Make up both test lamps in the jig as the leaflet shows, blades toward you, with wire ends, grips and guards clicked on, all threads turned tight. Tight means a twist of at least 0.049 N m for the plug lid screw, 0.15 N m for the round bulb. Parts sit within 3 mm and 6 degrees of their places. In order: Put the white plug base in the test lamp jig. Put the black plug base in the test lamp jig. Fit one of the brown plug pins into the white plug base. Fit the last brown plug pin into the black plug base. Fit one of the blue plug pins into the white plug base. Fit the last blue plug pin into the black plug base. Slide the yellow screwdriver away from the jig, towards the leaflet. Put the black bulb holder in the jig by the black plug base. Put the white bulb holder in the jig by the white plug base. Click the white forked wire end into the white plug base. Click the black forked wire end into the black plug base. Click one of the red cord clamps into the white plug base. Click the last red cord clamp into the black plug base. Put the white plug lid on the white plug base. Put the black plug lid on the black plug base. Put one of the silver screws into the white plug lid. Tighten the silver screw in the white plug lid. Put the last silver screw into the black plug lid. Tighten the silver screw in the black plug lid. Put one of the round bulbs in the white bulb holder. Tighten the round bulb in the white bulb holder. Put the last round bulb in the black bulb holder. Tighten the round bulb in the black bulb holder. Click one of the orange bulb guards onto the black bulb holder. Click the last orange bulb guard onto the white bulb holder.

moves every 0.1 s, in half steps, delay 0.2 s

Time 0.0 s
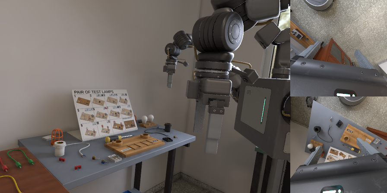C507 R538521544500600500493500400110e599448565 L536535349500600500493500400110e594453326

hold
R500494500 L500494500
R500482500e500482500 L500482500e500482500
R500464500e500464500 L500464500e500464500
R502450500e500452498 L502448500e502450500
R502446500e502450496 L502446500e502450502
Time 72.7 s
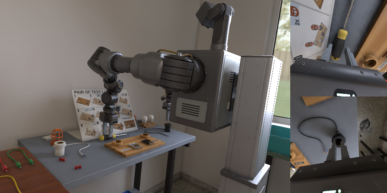C507 R549583589500600500568500573021e602485597 L455595521500600500577500437041e453493468

R498504498 L430468413500448498500
L431478407498448498500
L438484402498448500500
L444486396498448500500
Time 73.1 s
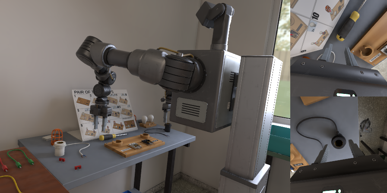C507 R549585588500600500568500573062e601487597 L443585506500600501595500469041e442485449

R500500500 L451490393500448500500
L455492392500450500500
L459496390500450500500
L463496391498448500500
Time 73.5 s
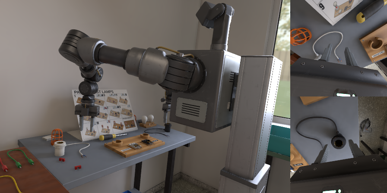C507 R549586588500600500568500573062e602487597 L433582488500600500600500501041e436485433

L469498393498448500500e491500398
L473498406500448500500e497500411
Re494490497 L480500421500450500500
L487500444498460500500
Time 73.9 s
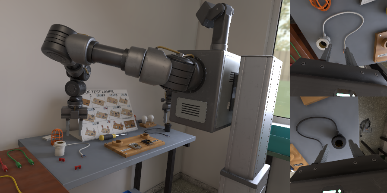C507 R549586588500600500568500573062e601487597 L425582466500600500593500536041e432486411

L492500465498470500500
L496500483
L499500496500494500500
hold
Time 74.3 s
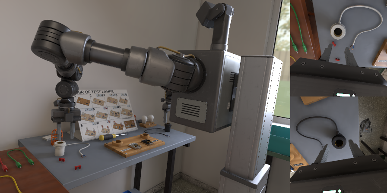C507 R549586588500600500568500573062e601486597 L422582453500600500579500561041e432486399

hold
hold
R502510500500506500500
R504520499500510500500
R504522499
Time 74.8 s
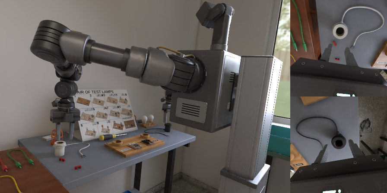C507 R549586588500600500568500573062e601486597 L422582453500600500577500563041e432486399

R500518500
R500512500
R500508500
hold
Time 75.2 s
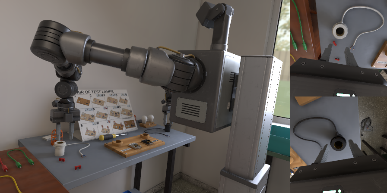C507 R549589588500600500571500570062e601488597 L422582453500600500577500563041e432486399

hold
hold
R500500500500500500460
R500500500500500500460
R500500498500500500460
